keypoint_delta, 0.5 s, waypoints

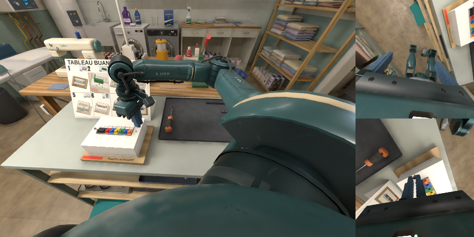R -153 352 337, 0 100 -1, -34 -1 -94, 8. L -334 160 24, 0 100 0, 71 0 71, 110. Base. Head -45 44. Camera 486, 0 70 72, 100 0 0

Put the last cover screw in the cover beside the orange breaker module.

R486500493492500494501500508 L500500500 B500500500
